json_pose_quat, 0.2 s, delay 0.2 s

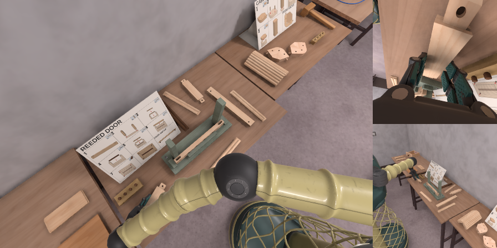R 814 92 47, -1 -55 -84, 100 -7 3, 44. Base. Camera 654 -15 952, 20 -34 -92, -90 -44 -3
{"arm": {"position": [0.814, 0.092, 0.047], "rotation": [0.207, 0.704, 0.650, -0.198], "gripper": 0.044}, "base": [0.000, 0.000, 0.000]}

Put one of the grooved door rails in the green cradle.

{"arm": {"position": [0.803, 0.058, 0.089], "rotation": [0.203, 0.815, 0.540, -0.064], "gripper": 0.035}}
